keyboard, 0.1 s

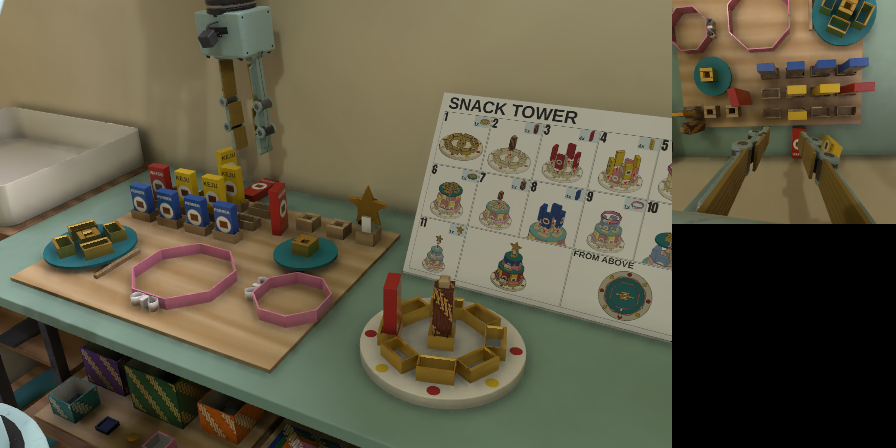R -180 403 1175, 5 100 -3, -77 5 63, 56. Camera 551, -2 45 89, 100 4 0

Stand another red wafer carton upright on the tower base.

> a5 f12 w11 q1 j1
